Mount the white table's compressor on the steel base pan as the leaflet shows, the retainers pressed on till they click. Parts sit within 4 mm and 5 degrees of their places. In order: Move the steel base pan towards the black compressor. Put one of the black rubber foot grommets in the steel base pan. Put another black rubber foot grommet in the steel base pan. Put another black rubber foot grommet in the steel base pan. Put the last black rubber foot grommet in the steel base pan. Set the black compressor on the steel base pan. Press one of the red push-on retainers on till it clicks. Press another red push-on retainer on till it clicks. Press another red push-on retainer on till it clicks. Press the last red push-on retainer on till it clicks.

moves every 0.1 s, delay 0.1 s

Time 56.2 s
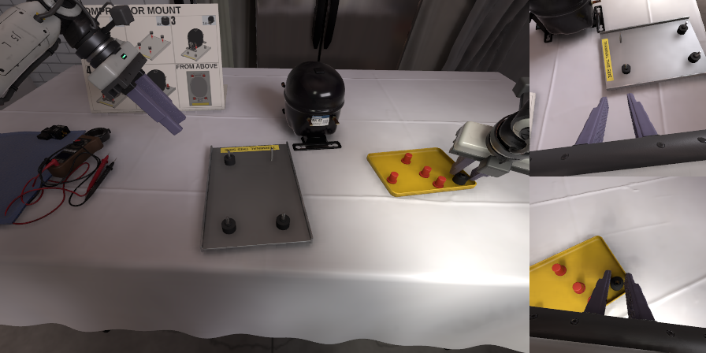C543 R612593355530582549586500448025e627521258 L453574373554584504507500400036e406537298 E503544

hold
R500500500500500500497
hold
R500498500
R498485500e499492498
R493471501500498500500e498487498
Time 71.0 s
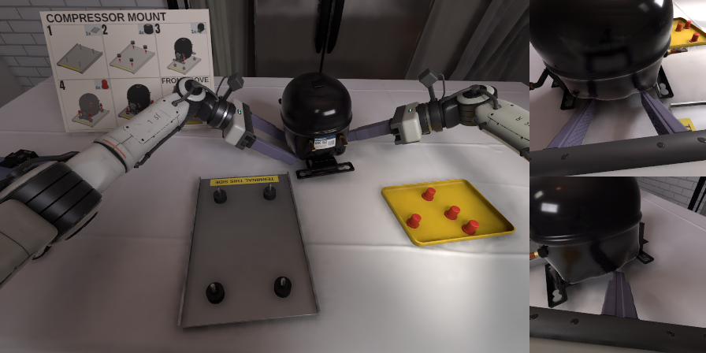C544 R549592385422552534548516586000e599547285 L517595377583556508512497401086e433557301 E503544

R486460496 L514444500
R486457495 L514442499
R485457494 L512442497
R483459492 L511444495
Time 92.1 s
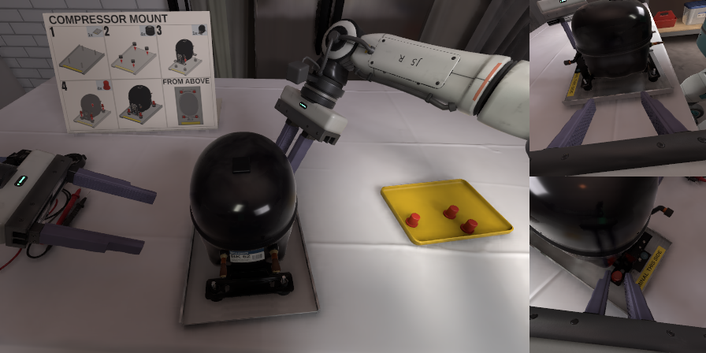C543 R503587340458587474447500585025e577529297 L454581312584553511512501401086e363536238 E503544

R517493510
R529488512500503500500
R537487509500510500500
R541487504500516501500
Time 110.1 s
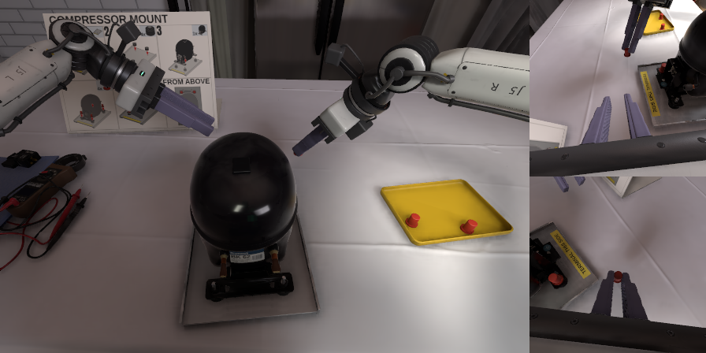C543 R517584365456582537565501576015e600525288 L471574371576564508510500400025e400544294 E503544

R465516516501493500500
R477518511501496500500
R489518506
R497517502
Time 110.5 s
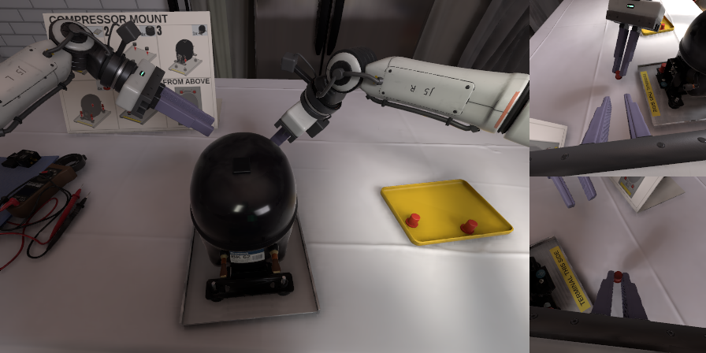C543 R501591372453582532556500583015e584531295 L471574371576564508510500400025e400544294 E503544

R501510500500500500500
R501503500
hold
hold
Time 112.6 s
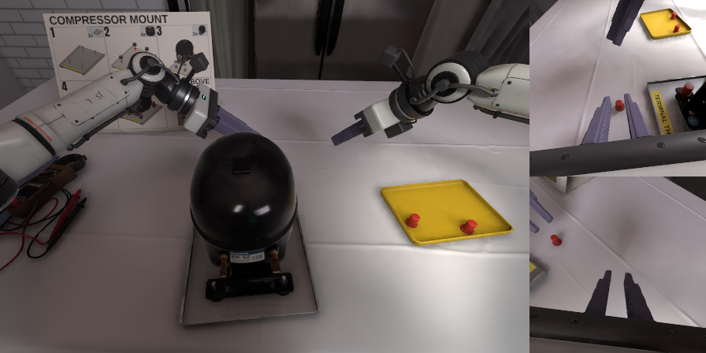C543 R549586378465577554584500554025e611527280 L497586373577563509512500401025e413549300 E503544

R552498507502513501500
R552498507503513501500 L500500500
R552498507503513501500
R553498507502513501500
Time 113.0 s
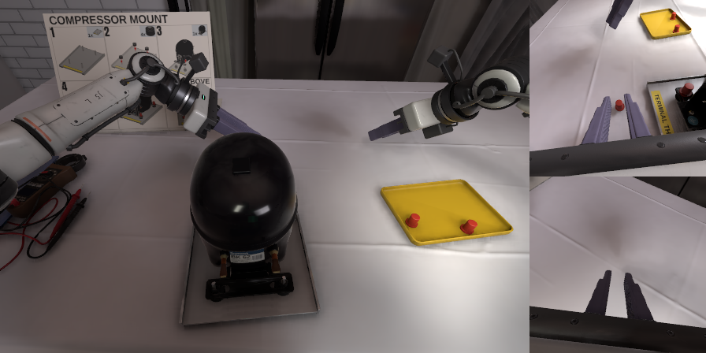C543 R572585381475574563593500536025e619528272 L497586373577563509512500401025e412549299 E503544

R552498507502513500500
R550498506503513500500
R541499505502511500500e505498493
R531499504501508500500
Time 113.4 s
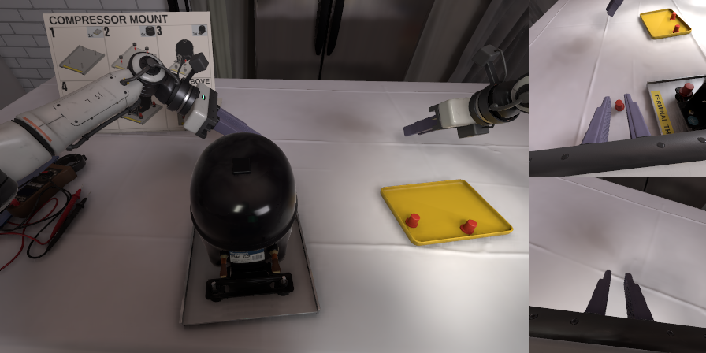C543 R594585384487571569598500518025e624529266 L497586373577563509512500401025e412549299 E503544

R516499502501504500500
R506500500
hold
hold
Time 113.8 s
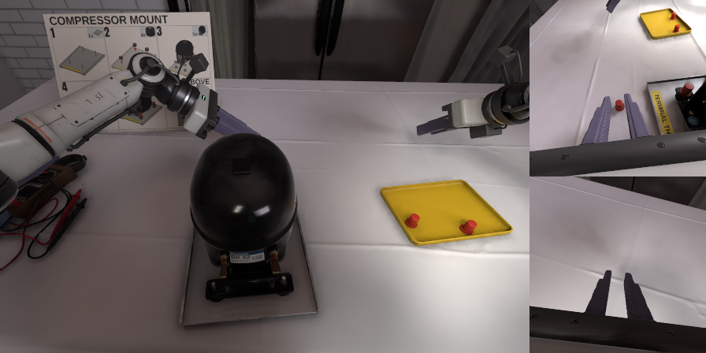C543 R600585384491571570599500513025e625529265 L497586373577563509512500401025e412549299 E503544

hold
hold
R499499501
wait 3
L505510500
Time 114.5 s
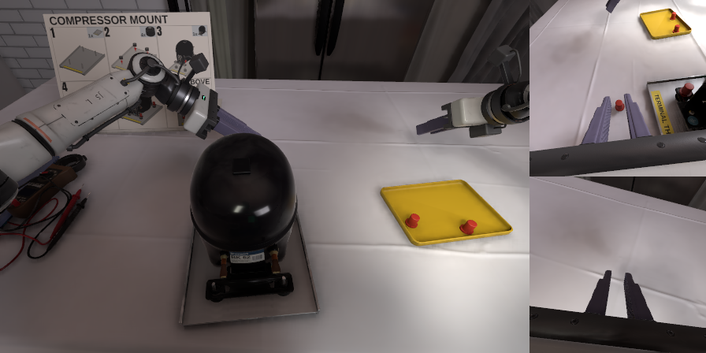C543 R600584385491571570599500513025e624529265 L497586373577563509512500401025e412549299 E503544

L509520501
L508523501
L503519500
L500510500
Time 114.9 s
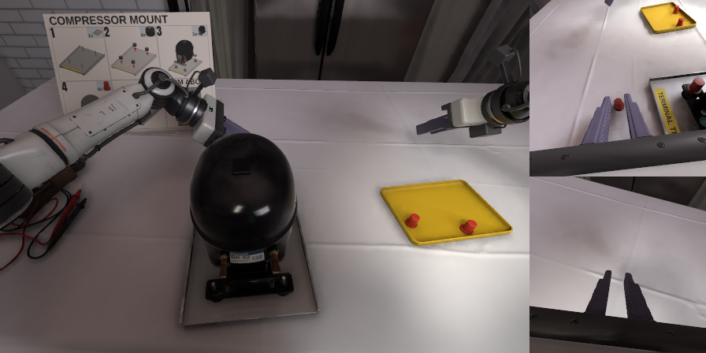C543 R600584385491571570599500513025e624529265 L500594373577563509511500401025e415552300 E503544

hold
L500500500
hold
L500500500500500500475
L500500500
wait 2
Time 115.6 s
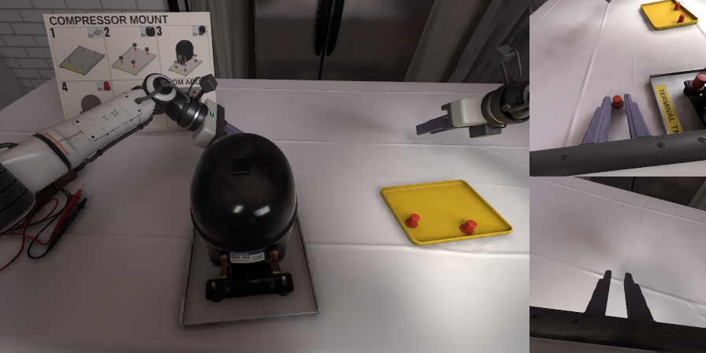C543 R600584385491571570599500513025e624529265 L500596373577563509512500401025e415553299 E503544

hold
hold
L500498500
L499487499
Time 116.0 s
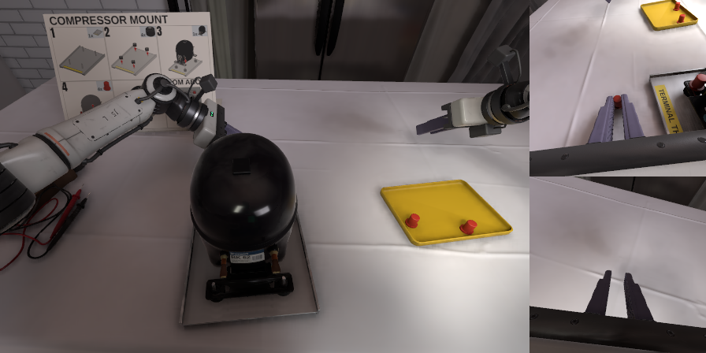C543 R600584385491571570599500513025e624529265 L500596373577563509512500401014e415553299 E503544

L496476497500501500500
L484478487500507500500
L472485477500514499500
L466489472500517499500
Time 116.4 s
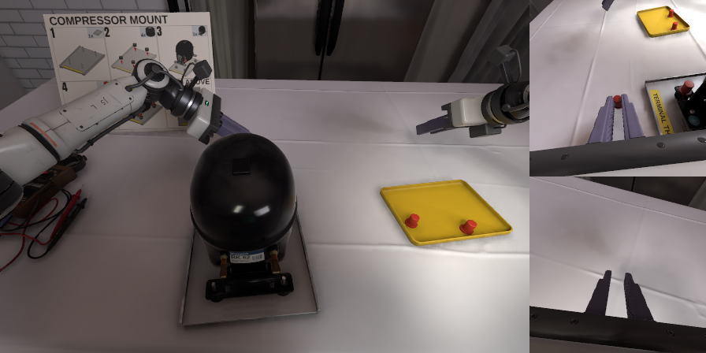C543 R600584385491571570599500513025e624529265 L497588370577564506507500400014e412550299 E503544

L465490470499518500500
L465490470499518500500
L465491471500518500500
L465491471500518500500
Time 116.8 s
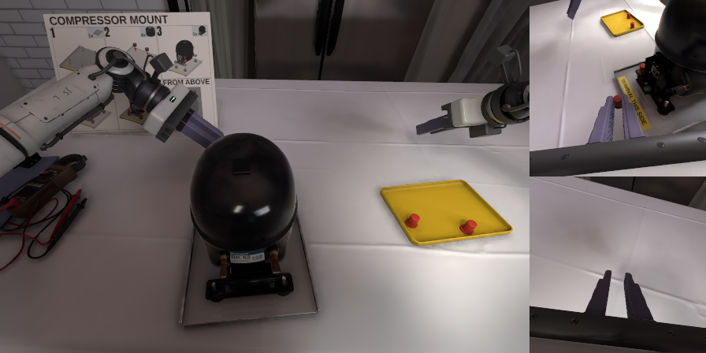C543 R600584385491571570599500513025e624529265 L482584358576563486482500402014e406548297 E503544

L466491472499517500500
L472493476499514500500
L479496483499511500500
L489498491
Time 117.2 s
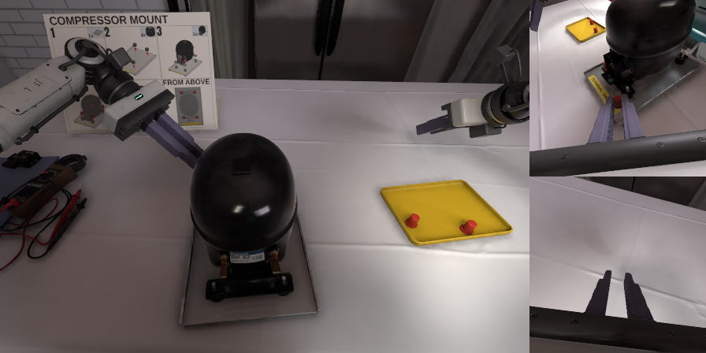C543 R600584385491571570599500513025e624529265 L468580346571563469459500409014e402546295 E503544

L497499497500502500500
hold
hold
hold
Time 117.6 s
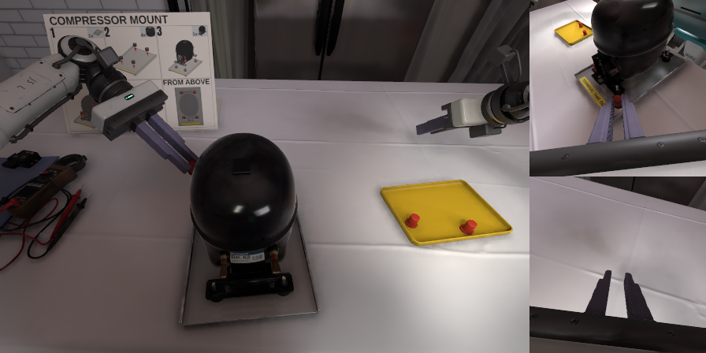C543 R600584385491571570599500513025e624529265 L465579344569563465454500411014e402545295 E503544

hold
hold
L501500501
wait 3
L511503494
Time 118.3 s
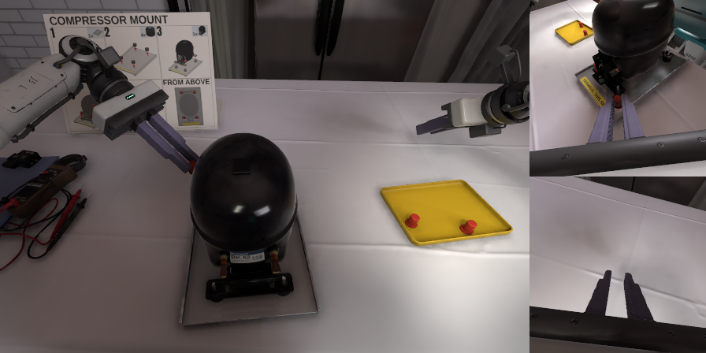C543 R600584385491571570599500513025e624529265 L465579344569563465454500411014e402545295 E503544

L523505488
L528506485
L525505486500500500500
L517506491
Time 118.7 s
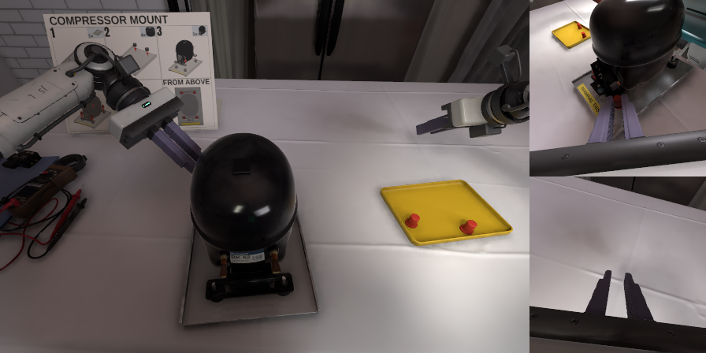C543 R600584385491571570599500513025e624529265 L475581339569563465454500411014e401548294 E503544

L508508496
L503510499
L501510500
hold
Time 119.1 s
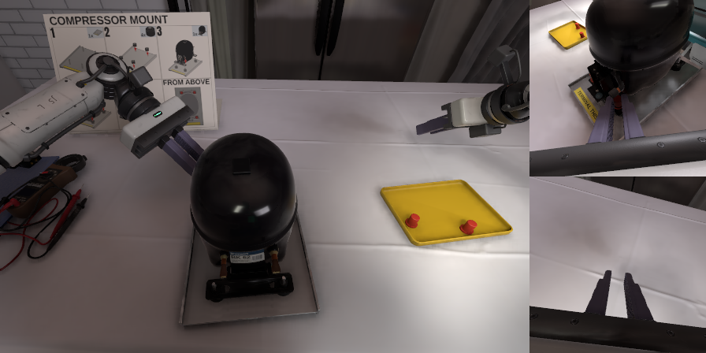C543 R600584385491571570599500513025e625529265 L478585337569563464454500411014e401550293 E503544

hold
L500500501
hold
L500501501
L500504501
L500508501
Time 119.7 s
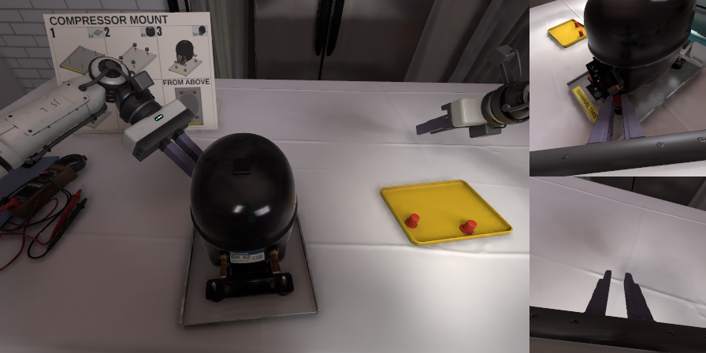C543 R600584385491571570599500513025e624529265 L478586337569563464454500411014e401551293 E503544

L500510501
L500512501
L500515501
L500517501
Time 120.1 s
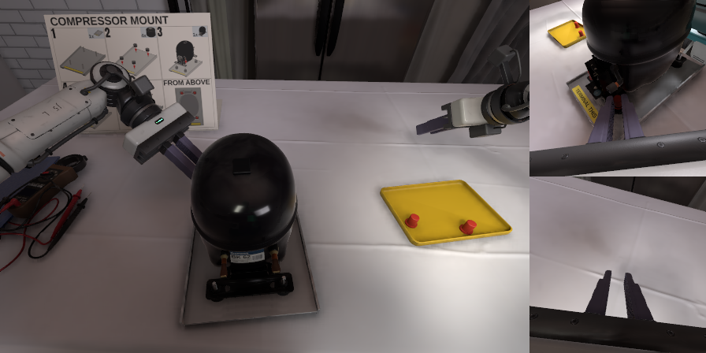C543 R600584385491571570599500513025e624529265 L478587338570562464454501411014e401552293 E503544

hold
hold
L500511501
L500506501
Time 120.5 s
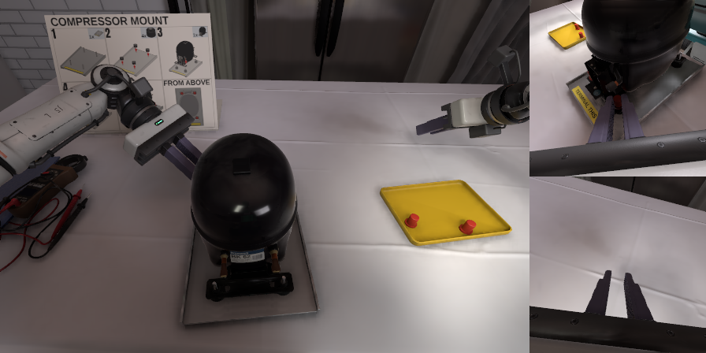C543 R600584385491571570599500513025e624529265 L478588338571560464454501411014e401553294 E503544

L501502501
L501498501
L501497501
hold
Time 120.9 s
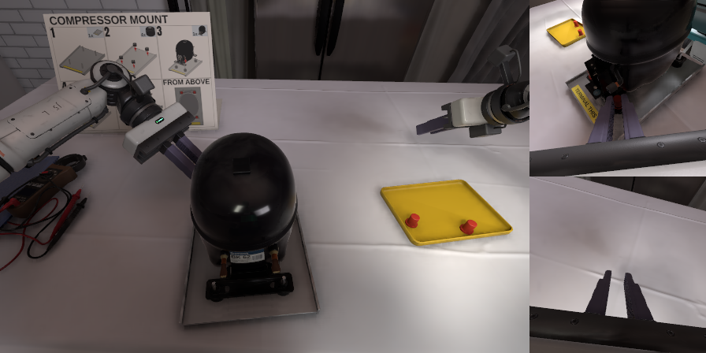C543 R600584385491571570599500513025e625529265 L478587337569563464454500411014e401552293 E503544

hold
L501497501500500500511
hold
hold
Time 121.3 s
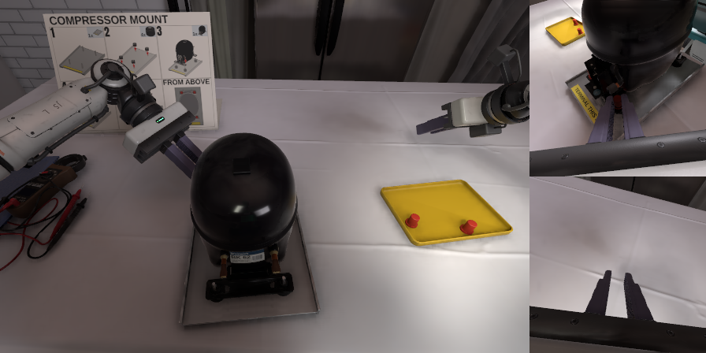C543 R600584385491571570599500513025e625529265 L478587337568564464454500411014e401551293 E503544

hold
L495498502
L485493507
L475488509500498500500
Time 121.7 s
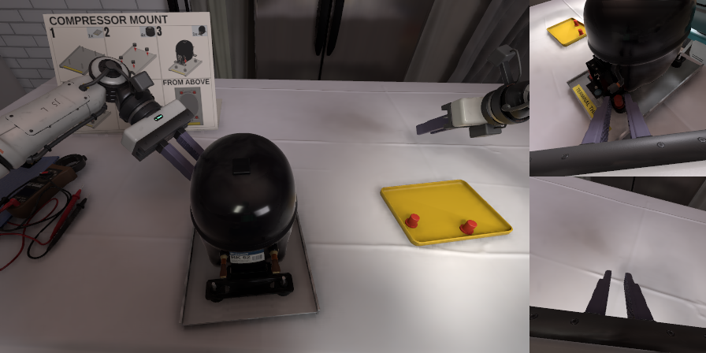C543 R600584385491571570599500513025e624529265 L477586338569563464454500411025e401551293 E503544

L468485505501495502500
L463484499501492503500e471487483
L460483494501490504500
L460483492501490505500
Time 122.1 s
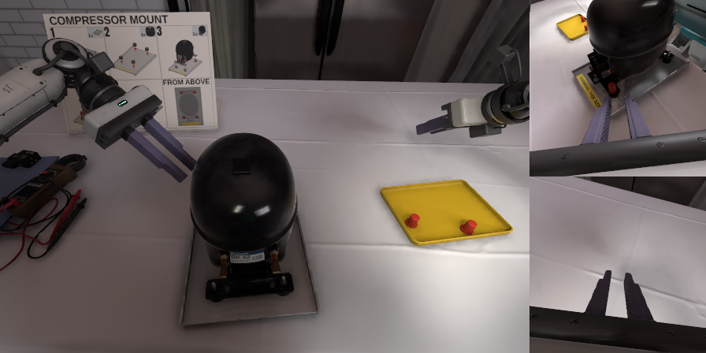C543 R600584385491571570599500513025e624529265 L462579340570566472462500407025e394547289 E503544

L462482492502490505500
L466485493502491504500
L473489494501493503500
L483493496500496502500
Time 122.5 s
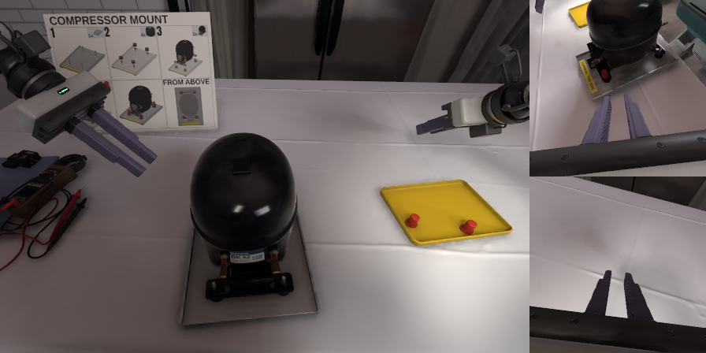C543 R600584385491571570599500513025e625529265 L446572336568571484477501403025e381542278 E503544

L493496498
hold
hold
hold
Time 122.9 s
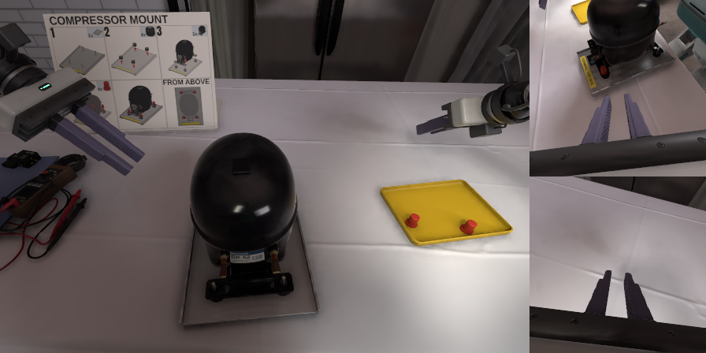C543 R600584385491571570599500513025e624529265 L443571336568572485479500402025e378541275 E503544

B497500500
B489500500
L500500500 B476500500
B463500500
B453500500
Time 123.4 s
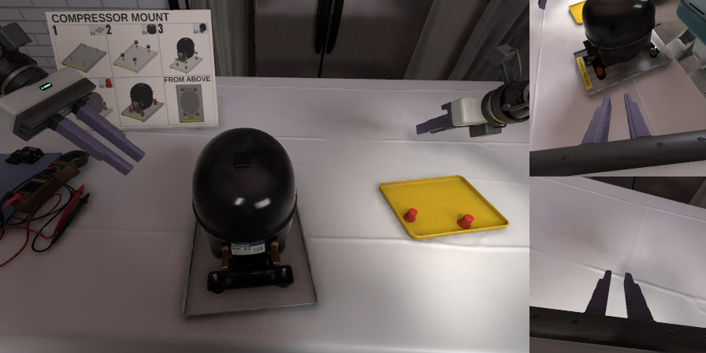C544 R600585384491571570599500513025e624529264 L443571335568572485479500402025e378541275 E503544

B446500500
B440500500
B437500500
B437500500
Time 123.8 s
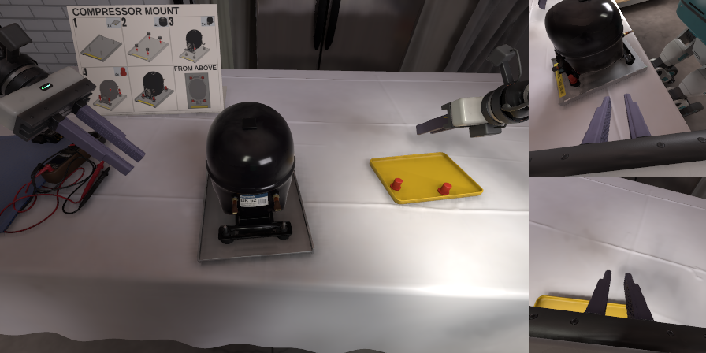C543 R600584385491571570599500513025e624529265 L443571336568572485479500402025e379541275 E503544

B439500500
B444500500
B452500500
B462500500
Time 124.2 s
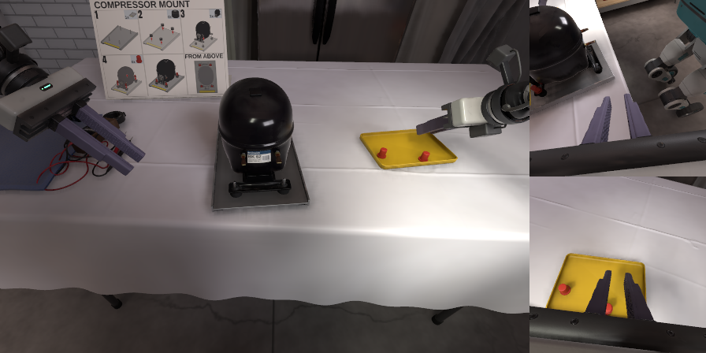C543 R600584385491571570599500513025e625529265 L443571336568572485479500402025e378541275 E503544

B473500500
B485500500
hold
hold
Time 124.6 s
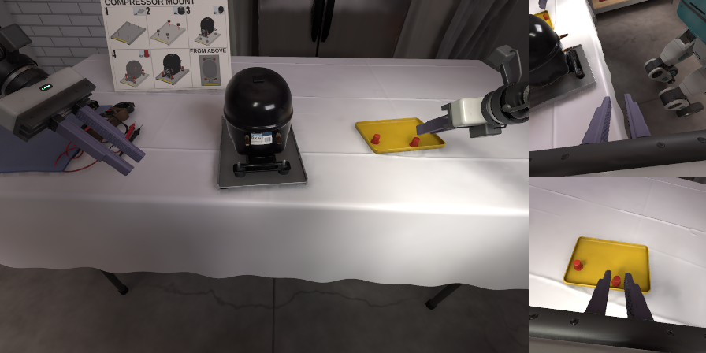C543 R600584385491571570599500513025e625529265 L443571336568572486479500402025e378541275 E503543

hold
hold
hold
hold
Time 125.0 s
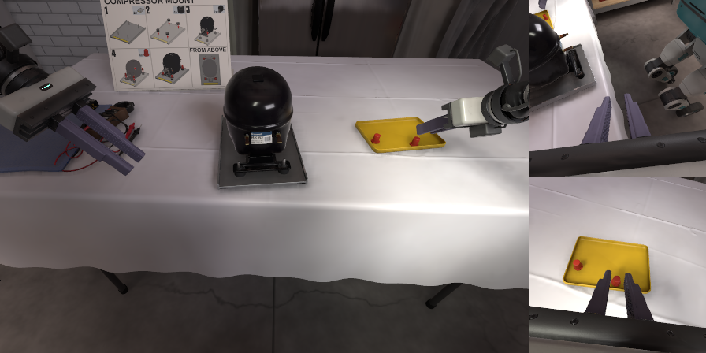C543 R600584385491571570599500513025e624529265 L443571336568572485479500402025e378541275 E503544

R500511504
R499522508
R499526506
R500521503
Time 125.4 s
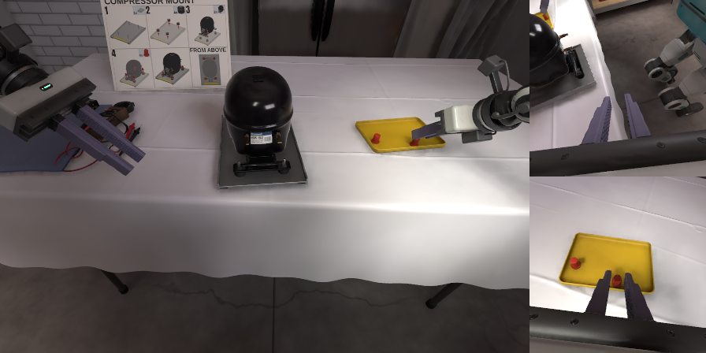C543 R600590387491571570599500513025e623531267 L443571336568572485479500402025e378541275 E503544

R500512501
hold
hold
R500499500500501500475
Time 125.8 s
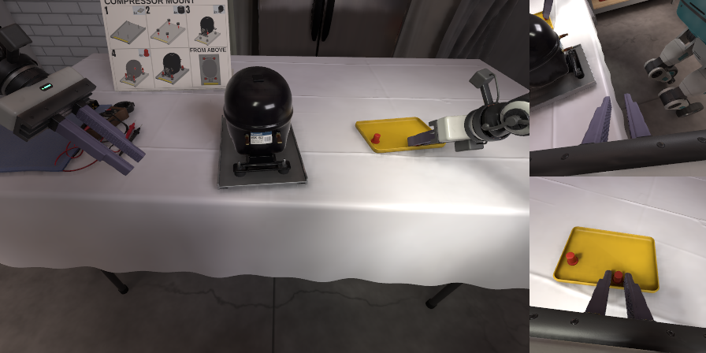C543 R600595387491571570599500513025e623533268 L443571336568572485479500402025e379541275 E503544

hold
hold
hold
hold
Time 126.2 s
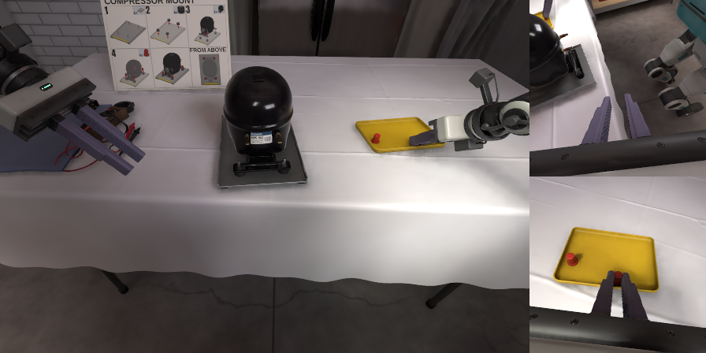C543 R600595387492571570599500512014e622533268 L443571336568572485479500402025e378541275 E503544

hold
R500498499
R498486499
R493475497
R476476491500501500500
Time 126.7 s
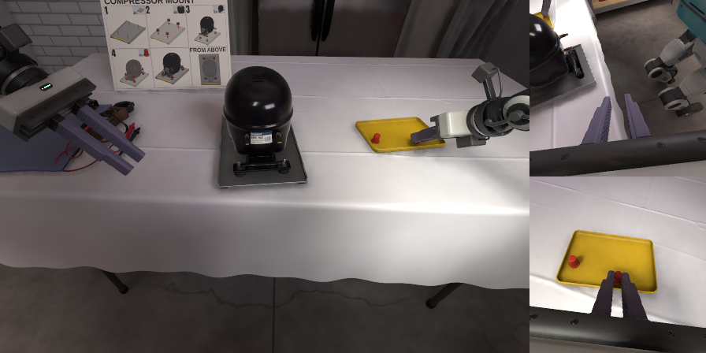C543 R599591387492571570599500512014e623532267 L443571336568572485479500402025e378541275 E503544

R460484485500502500500
R453490482500503500500e498488501
R452493480499502500500
R451496478499502500500
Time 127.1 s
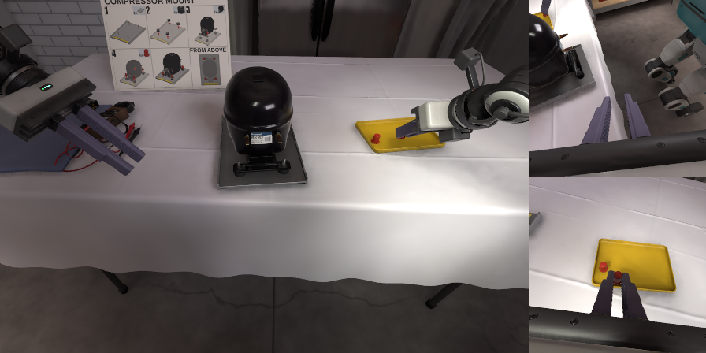C543 R582584380494570571600500509014e623528267 L443571336568572485479500402025e378541275 E503544

R452497478500502500500
R452498477500502500500
R453499476499503501500e486494515
R453499476499503501500e482492518
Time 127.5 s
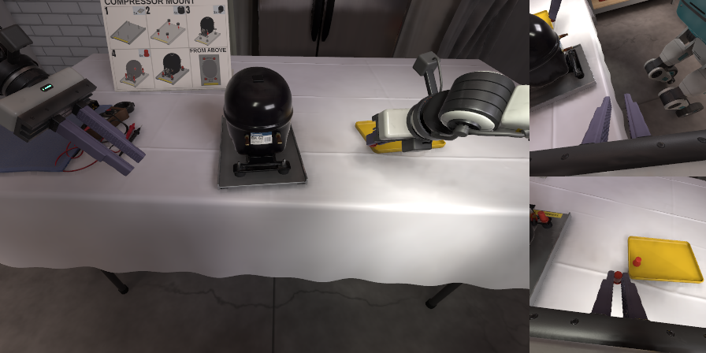C543 R561583370496571571600500505014e619526271 L443571336568572485479500402025e378541275 E503544

R453498477500503500500e479493520
R452498478500503500500e474495523
R451499479499503500500e468494525
R451499480499503500500
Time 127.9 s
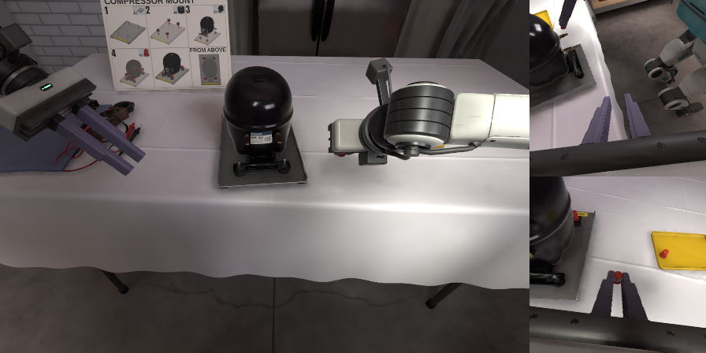C543 R540582360500571571600500501014e610523280 L443571336568572485479500402025e378541275 E503544

R451499482500503500500
R450500483500503500500
R449499486500503500500e450497521
R449499488500504500500e447497518
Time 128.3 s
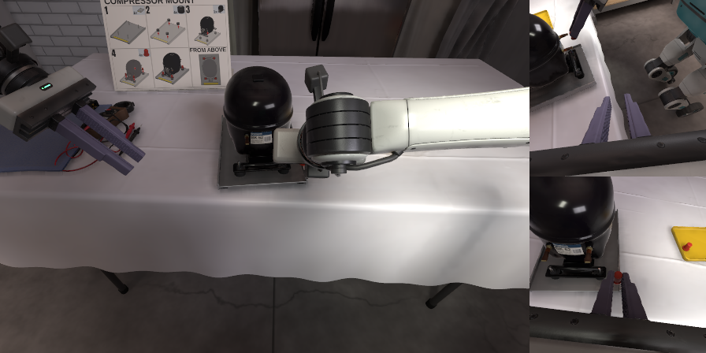C543 R518581352503571570600500496014e592521291 L443571336568572485479500402025e378541275 E503544

R449499489500504501500e445500514
R449499489501503501500e446500509
R451498490501502500500
R459497491500502500500
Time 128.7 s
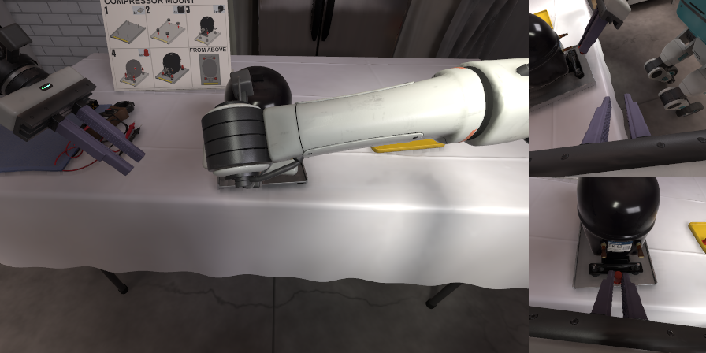C543 R496581347507571570599500490014e568520297 L443571336568572485479500402025e379541275 E503544

R470498492
R484499495
hold
hold
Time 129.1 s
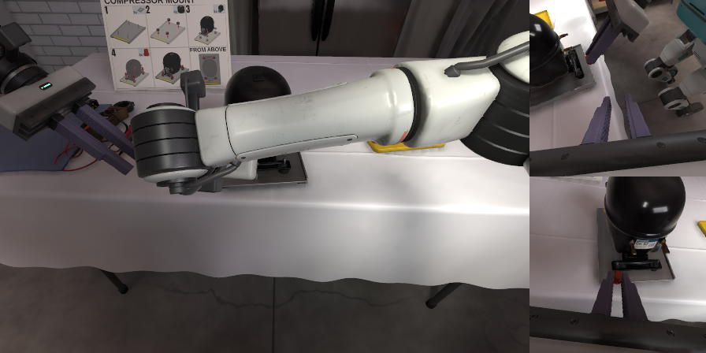C543 R485580344508571570599500488014e554521297 L443571336568572485479500402025e379541275 E503544

R500500500500501500500
hold
hold
hold
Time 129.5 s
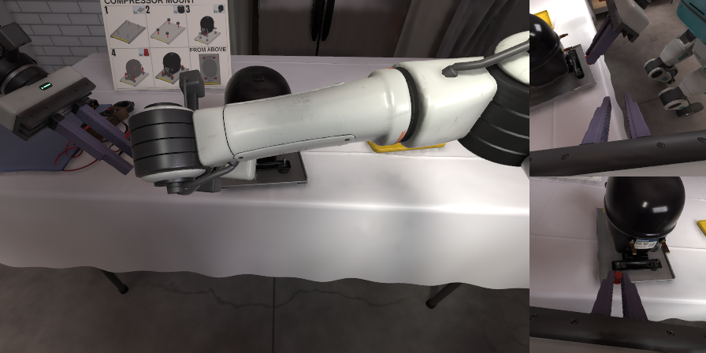C543 R485580344509571570599500487014e553521297 L443571336568572485479500402025e379541275 E503544

hold
R501500501
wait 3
R501503512
R502505523
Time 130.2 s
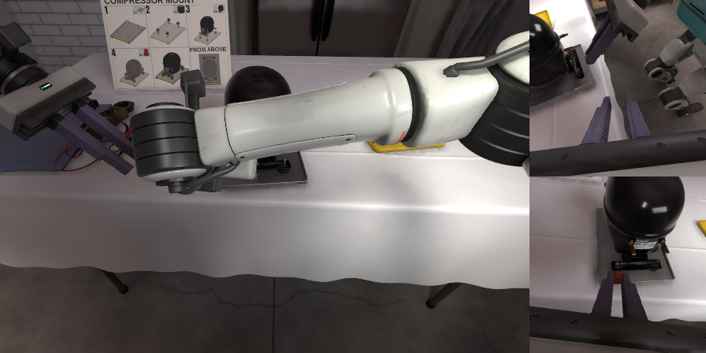C543 R485580344509571570599500488014e553521297 L443571336568572485479500402025e379541275 E503544

R502506527
R502505524
R501506515
R501508506
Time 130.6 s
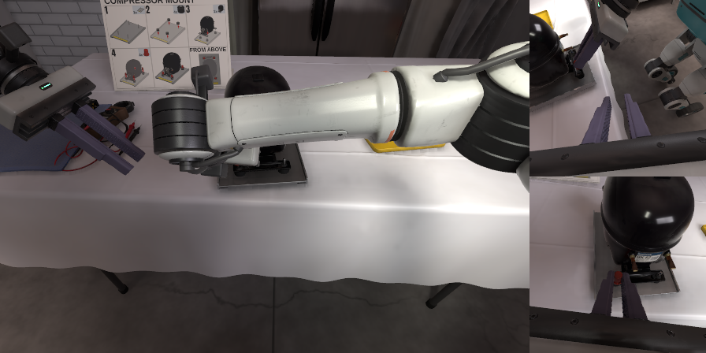C543 R486582355509571570599500487014e553523298 L443571336568572485479500402025e379541275 E503544

R500509502
R500509500
R500506500
hold
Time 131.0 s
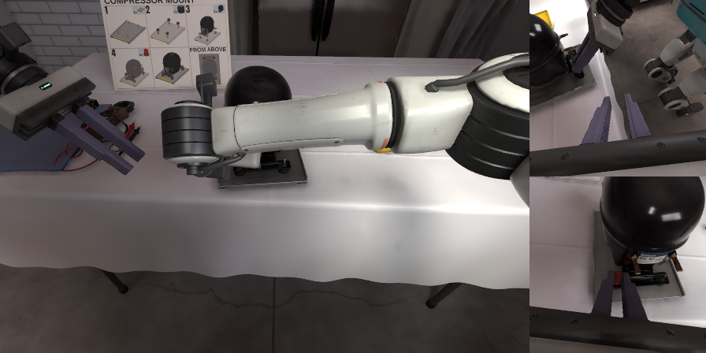C543 R486586357509571570599500488014e553525298 L443571336568572485479500402025e379541275 E503544

hold
hold
R500503500
R500507500
R500510500
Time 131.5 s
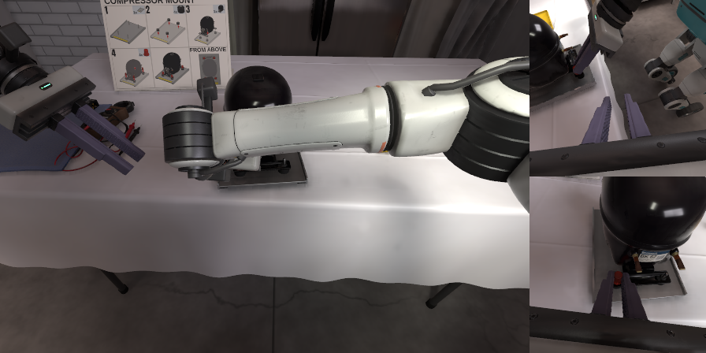C543 R486587357509571570599500487014e553526298 L443571336568572485479500402025e379541275 E503544

R500514500
R500517500
R500518500
hold
